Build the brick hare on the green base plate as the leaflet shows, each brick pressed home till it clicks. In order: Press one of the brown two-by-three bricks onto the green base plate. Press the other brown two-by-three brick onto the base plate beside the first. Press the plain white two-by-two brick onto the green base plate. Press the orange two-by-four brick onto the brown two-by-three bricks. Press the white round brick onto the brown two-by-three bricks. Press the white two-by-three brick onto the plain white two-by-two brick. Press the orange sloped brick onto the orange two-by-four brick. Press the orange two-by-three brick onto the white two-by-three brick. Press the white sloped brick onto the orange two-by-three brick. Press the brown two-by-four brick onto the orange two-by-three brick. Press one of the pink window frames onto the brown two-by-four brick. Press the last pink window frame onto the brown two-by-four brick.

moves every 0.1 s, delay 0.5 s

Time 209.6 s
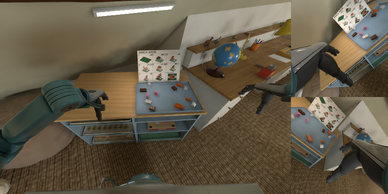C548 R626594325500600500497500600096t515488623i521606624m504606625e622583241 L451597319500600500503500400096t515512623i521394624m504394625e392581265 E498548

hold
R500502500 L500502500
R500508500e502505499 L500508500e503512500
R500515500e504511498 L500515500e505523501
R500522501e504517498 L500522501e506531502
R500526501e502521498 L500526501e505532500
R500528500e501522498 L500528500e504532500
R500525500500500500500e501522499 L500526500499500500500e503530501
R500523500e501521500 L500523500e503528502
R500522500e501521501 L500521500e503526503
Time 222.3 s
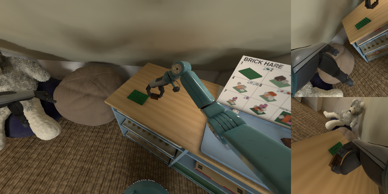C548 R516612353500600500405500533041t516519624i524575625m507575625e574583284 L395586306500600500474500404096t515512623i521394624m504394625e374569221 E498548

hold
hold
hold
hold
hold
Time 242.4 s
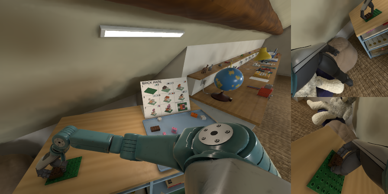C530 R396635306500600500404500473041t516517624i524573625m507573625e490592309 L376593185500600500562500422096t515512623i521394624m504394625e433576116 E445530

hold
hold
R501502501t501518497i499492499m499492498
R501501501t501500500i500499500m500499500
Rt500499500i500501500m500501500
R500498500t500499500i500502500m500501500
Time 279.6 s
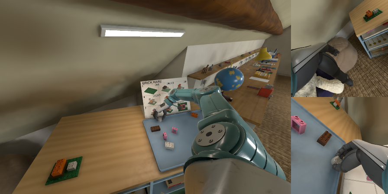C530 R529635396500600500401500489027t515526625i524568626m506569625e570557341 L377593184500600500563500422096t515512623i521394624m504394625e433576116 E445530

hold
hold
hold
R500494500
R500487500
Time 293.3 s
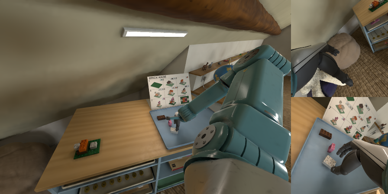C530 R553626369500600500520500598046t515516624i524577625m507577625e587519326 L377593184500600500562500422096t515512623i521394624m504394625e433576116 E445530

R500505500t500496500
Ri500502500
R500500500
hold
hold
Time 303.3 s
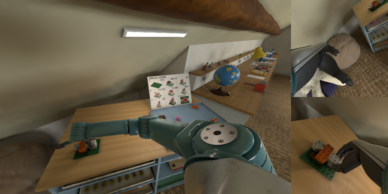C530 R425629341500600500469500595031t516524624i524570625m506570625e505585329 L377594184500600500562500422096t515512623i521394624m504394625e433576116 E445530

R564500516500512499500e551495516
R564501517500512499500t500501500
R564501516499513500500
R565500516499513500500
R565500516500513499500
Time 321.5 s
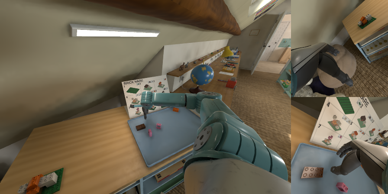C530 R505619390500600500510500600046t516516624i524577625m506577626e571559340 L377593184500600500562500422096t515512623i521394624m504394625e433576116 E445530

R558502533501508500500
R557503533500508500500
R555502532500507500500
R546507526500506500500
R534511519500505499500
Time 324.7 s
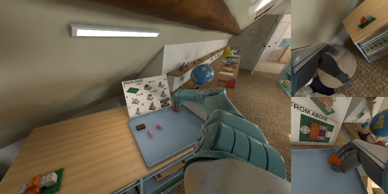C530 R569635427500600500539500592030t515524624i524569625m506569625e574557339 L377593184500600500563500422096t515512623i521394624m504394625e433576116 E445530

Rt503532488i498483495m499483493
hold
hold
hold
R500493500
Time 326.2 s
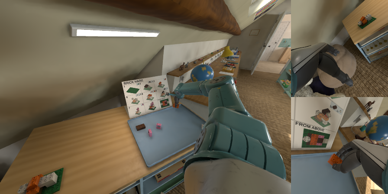C530 R563621424501600500534500594025t515526624i523567625m506567625e577538338 L377593184500600500563500422096t515512623i521394624m504394625e433575116 E445530

R445498460500484500500
R445497459500485501500
R445497459500486501500
R445498460499486500500
R446498460499487500500
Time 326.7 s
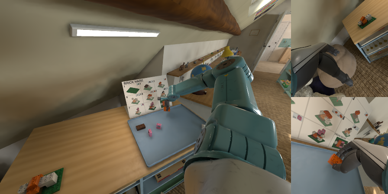C530 R540618406500600500509499600025t515526624i523567625m506567625e578528336 L377593184500600500563500422096t515512623i521394624m504394625e433575116 E445530

R446498459500488500500
R446497460500489501500
R446498460500490501500
R446498460500491500500e462569501
R445498459500492500500
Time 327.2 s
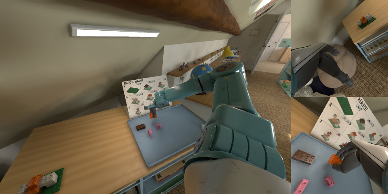C530 R512617385500600501482499598025t515526624i523567625m506567625e577534338 L377593184500600500563500422096t515512623i521394624m504394625e433575116 E445530

R445497459500493500500
R445498459500494500500
R445498459500495500500
R446498459500495500500
R446498459500496501500e438515486
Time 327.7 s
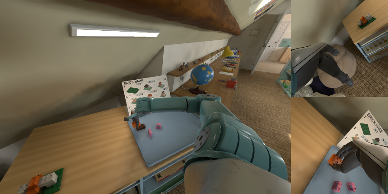C530 R484616363500600501463499593025t515526624i523567625m506567625e567568340 L377593184500600500563500422096t515512623i521394624m504394625e433575116 E445530

R446498459e438509483
R446497459e438505478
R446497459500499500500e440501474
R446497459e442497470
R446498459e445493467
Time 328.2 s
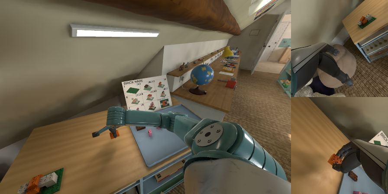C530 R453614340500600501453499588025t515526624i523567625m506567625e529589335 L377594184500600500563500422096t515512623i521394624m504394625e433576116 E445530

R446499459500501501500e448489464
R446499460
R449501461500501501500
R458506468500501501500e466480467
R469511476e476480478
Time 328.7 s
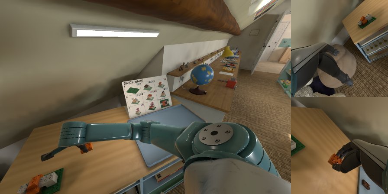C530 R427613321500600501452499588025t515526624i523567625m506567625e504589324 L377593184500600500563500422096t515512623i521394624m504394625e433575116 E445530

R483512488500501501500e488487490
R493511496e496495498
hold
R500502501
hold
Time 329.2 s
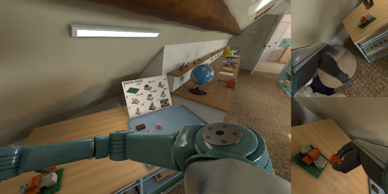C530 R401613301500600502453499588025t515526624i523567625m506567625e480581304 L377594184500600500563500422096t515512623i521394624m504394625e433575116 E445530

hold
hold
R500507500498500500500e501499503
R499513501497500501500e501498505
R498514501e501498503
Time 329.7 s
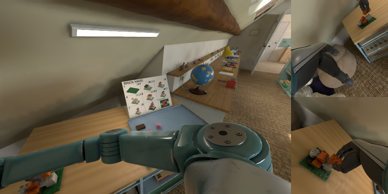C530 R396617298499600502454498589025t515526624i523567625m506567625e476577302 L377593184500600500563500422096t515512623i521394624m504394625e433576116 E445530

R498511500e500498501
R499508499e499498501
R499505499e499498501
R500504500e499497501
R500503500e499496501
hold
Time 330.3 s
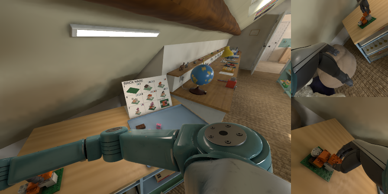C530 R396621298498600499454500589025t515526624i523567625m506567625e477577303 L377593184500600500562500422096t515512623i521394624m504394625e433576116 E445530

hold
hold
R500501500
hold
hold
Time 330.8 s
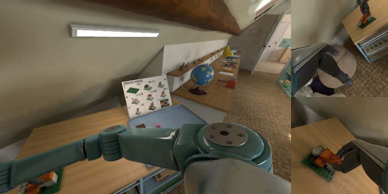C530 R395624297498600499454500589025t515526624i523567625m506567625e476576303 L377594184500600500562500422096t515512623i521394624m504394625e433576116 E445530

R500503500
R500505500e499498501
R500508500e499497502
R500512500e499499501
R500515500e500501499
R500516500e500501499
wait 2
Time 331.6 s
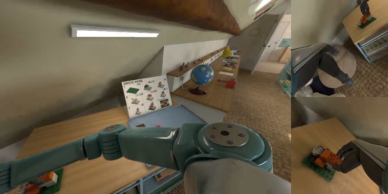C530 R395625297498600499454500589025t515526624i523567625m506567625e476575304 L376594184500600500563500422096t515512623i521394624m504394625e433576116 E445530

R501510500
R501507500e500498501
R500504500e499495502
R500502500e499495502
Re499497501
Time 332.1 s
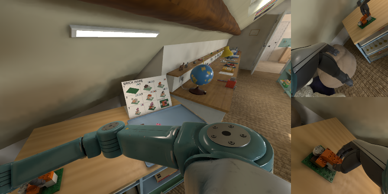C530 R395626298497600500454499589025t514526624i523566625m506566624e475573305 L376593185500600500562500422096t515512623i521394624m504394625e433576116 E445530

hold
hold
hold
R500502500t502518495i499492498m500492497
R500501500t500501500i500499500m500499500
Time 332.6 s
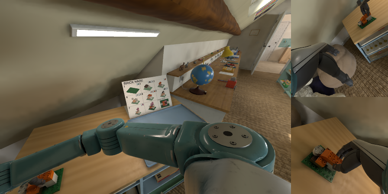C530 R395625297498600499454500589025t515526624i523566625m506566625e475571305 L377593184500600500563500422096t515512623i521394624m504394625e433576116 E445530

Rt500499500i500501500m500501500
R500499500t500499500i500502500m500501500e499496501
R501494500t500499500i500502500m500502500
R502487501t500498500i500503500m500503500
R509481508500501500500t500492500i500508500m500509500e504488515
R518480518500502500500m500508500e511488526
R530486530500504499500t500495500e522494536
R541494538499506499500e532500542
R547499543500506499500i501501500e540502544
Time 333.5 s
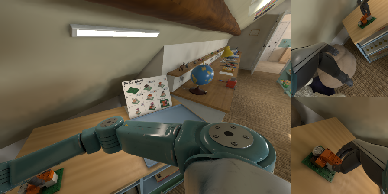C530 R396624297498600499454500589031t515523625i523569626m506569625e475569306 L377593184500600500562500422096t515512623i521394624m504394625e433576116 E445530

R549500545500506500500e544502541
R550501545500507500500e547501537
R551501544500507499500e549499532
R552502543500507499500e550498528
R552502542500507499500e552496524
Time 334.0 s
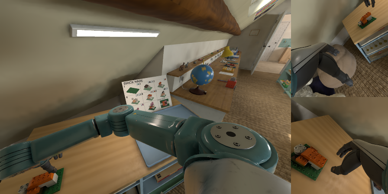C530 R407617309498600499459500591046t515516625i523577626m507577625e483566321 L377594184500600500562500422096t515512623i521394624m504394625e433576116 E445530

R553503540500507499500e554494520
R554502539500507499500e555492516
R556502537500507499500
R556502536500507499500
R557501534500507500500
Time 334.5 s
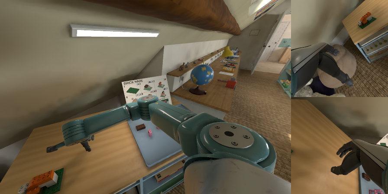C530 R433617332498600500470500595047t515516625i524577626m507577625e508566340 L377593184500600500562500422096t515512623i521394624m504394625e433576116 E445530

R559501532500507500500
R560502529500507499500
R561502527500507499500
R562502524500507500500
R563501522500507500500
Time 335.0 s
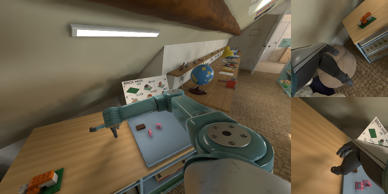C530 R462618352499600500482500598047t515516625i524577626m507577625e538562347 L377593184500600500562500422096t515512623i521394624m504394625e433576116 E445530

R564502519500507499500
R565502517500507499500
R565502514500507500500
R566501512500507500500e535473470
R566501510500507500500e529476470
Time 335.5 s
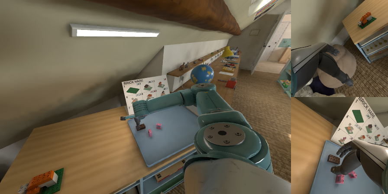C530 R493619367499600500494500600047t515516625i524577626m507577625e567553343 L377593184500600500562500422096t515512623i521394624m504394625e433576116 E445530

R566501509500507500500e526477469
R567502506500507499500
R567502504500507499500
R567501503500507500500
R567501502500507500500
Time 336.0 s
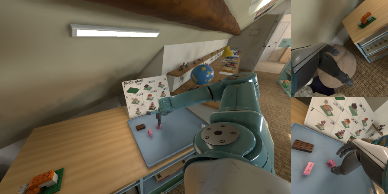C530 R527620375499600500507500600047t515516625i524577626m507577625e588538330 L377593184500600500562500422096t515512623i521394624m504394625e433576116 E445530

R567501501500507499500
R567502500500507499500
R566502499500506500500
R562504498500506500500
R549508498500505499500
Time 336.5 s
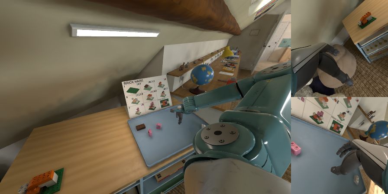C530 R562620378499600500519500598047t515516625i524577626m507577625e599526315 L377593184500600500562500422096t515512623i521394624m504394625e433576116 E445530

R534512499500504499500
R517513500
R506511500
hold
R499502501
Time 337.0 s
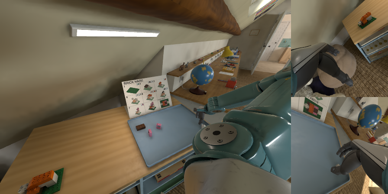C530 R596621378499600500530500595047t515516625i524577626m507577625e602521306 L377593184500600500562500422096t515512623i521394624m504394625e433576116 E445530

hold
hold
hold
R500507499t500502500i500499500
R500514498t501508499i499496499m500497499
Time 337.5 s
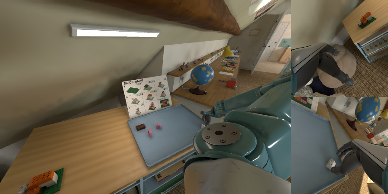C530 R606627378500600500534500594047t515516625i524577626m507577625e604525306 L377593184500600500563500422096t515512623i521394624m504394625e433576116 E445530

R500517499t500503500i500497500m500498500
R500517499t500505500i500497500m500498500
R499514500t501510498i500494499m500495499
R500510500t500499500i500501500m500499500
R500505500i500502500
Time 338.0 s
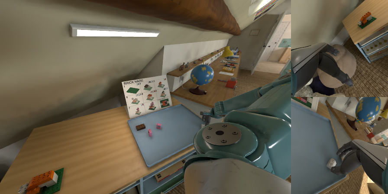C530 R606629378500600500534500594045t515517625i524577626m507577625e604526307 L377593184500600500562500422096t515512623i521394624m504394625e433575116 E445530

Rt499493501m500502501
hold
Rt500499500
hold
Rt500506500i500496500m500495500
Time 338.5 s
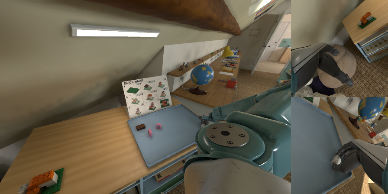C530 R606636378500600500534500594036t515522624i524573625m506573625e605533307 L377593184500600500562500422096t515512623i521394624m504394625e433576116 E445530

Rt500505500
Rt500505500i500496500m500495500
Rt500504500i500496500m500495500
Rt500504500i500496500m500495500
Rt500499500i500496500m500501500
Rt501512497i499496499m500495498
Rt502525492i498491497m499489495
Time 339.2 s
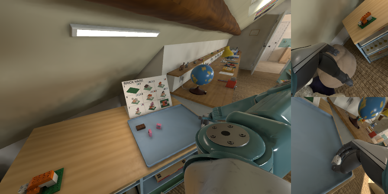C530 R605636378500600500534500594033t515523624i524571625m506571625e605533307 L377593184500600500563500422096t515512623i521394624m504394625e433576116 E445530

Rt504534487i498486495m499484493
Ri498485495
Rt503531488i499484495m499484494
hold
hold
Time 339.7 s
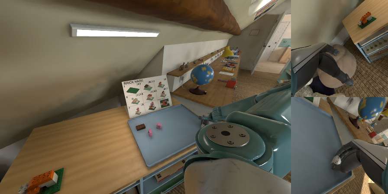C530 R605636378500600500534500594029t515524624i524568625m507568625e605533307 L377593184500600500563500422096t515512623i521394624m504394625e433576116 E445530

hold
R500493500
R500485500
R498474500
R493467500500499500500
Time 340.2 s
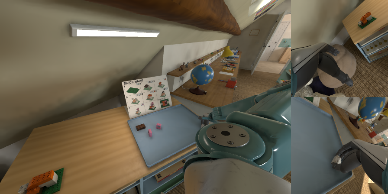C530 R605636378500600500534500594025t515527624i524568625m506567625e605533307 L377593184500600500563500422096t515512623i521394624m504394625e433576116 E445530

R478470501500497500500
R463478502500496500500
R448488502500495501500
R438494502500494501500
R432498502500493500500
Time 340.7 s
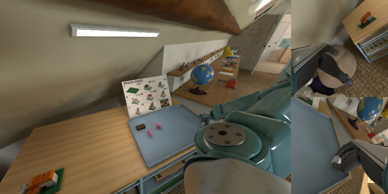C530 R605630378500600500534500594025t515527624i524568625m506567625e605528306 L377593184500600500563500422096t515512623i521394624m504394625e433576116 E445530

R432498501500493500500
R432498500500493500500
R433498499500493501500
R432498497500492501500e486521527
R432498495500492500500e484524528
